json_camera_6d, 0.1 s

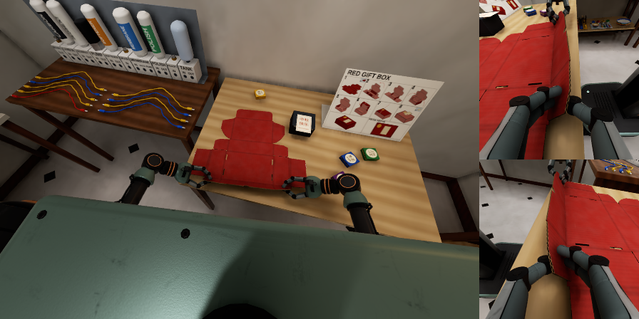R 206 127 713, -80 14 59, 7 -94 32, 0, tips 0 -7 145, 12 4 145, -12 14 149. L -145 90 732, 81 31 50, -16 93 -32, 0, tips 0 8 145, 12 -4 145, -12 -13 148. Base. Camera 738, 0 -46 -89
{"right": {"position": [0.206, 0.127, 0.713], "rotation": [-0.597, -0.302, -0.743, 0.075, -0.943, 0.324], "gripper": 0.000, "thumb": [0.000, -0.007, 0.145], "index": [0.012, 0.004, 0.145], "middle": [-0.012, 0.014, 0.149]}, "left": {"position": [-0.145, 0.090, 0.732], "rotation": [0.565, -0.185, -0.804, -0.157, 0.933, -0.324], "gripper": 0.000, "thumb": [0.000, 0.008, 0.145], "index": [0.012, -0.004, 0.145], "middle": [-0.012, -0.013, 0.148]}, "base": [0.000, 0.000, 0.000]}

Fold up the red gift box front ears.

{"right": {"position": [0.208, 0.122, 0.716], "rotation": [-0.536, -0.559, -0.632, 0.249, -0.821, 0.514], "gripper": 0.000, "thumb": [0.000, 0.008, 0.137], "index": [0.012, 0.002, 0.144], "middle": [-0.012, -0.009, 0.138]}, "left": {"position": [-0.145, 0.085, 0.736], "rotation": [0.571, -0.436, -0.696, 0.008, 0.850, -0.526], "gripper": 0.000, "thumb": [0.000, -0.007, 0.137], "index": [0.012, 0.000, 0.143], "middle": [-0.012, 0.009, 0.138]}, "base": [0.000, 0.000, 0.000]}
